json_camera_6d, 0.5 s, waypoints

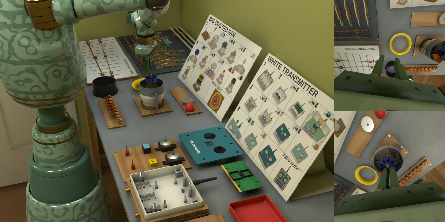R -72 -143 1715, 3 88 48, -31 47 -83, 5. L -113 -290 1868, 4 87 49, 6 48 -87, 28. Base. Camera 859, -3 -87 -49
{"right": {"position": [-0.072, -0.143, 1.715], "rotation": [0.952, 0.124, -0.281, -0.306, 0.467, -0.830], "gripper": 0.005}, "left": {"position": [-0.113, -0.290, 1.868], "rotation": [0.997, -0.064, 0.033, 0.060, 0.485, -0.873], "gripper": 0.028}, "base": [0.000, 0.000, 0.000]}

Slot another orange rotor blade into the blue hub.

{"right": {"position": [-0.071, -0.144, 1.714], "rotation": [0.950, 0.126, -0.285, -0.310, 0.467, -0.828], "gripper": 0.020}, "left": {"position": [-0.114, -0.291, 1.868], "rotation": [0.997, -0.064, 0.033, 0.060, 0.485, -0.873], "gripper": 0.028}, "base": [0.000, 0.000, 0.000]}
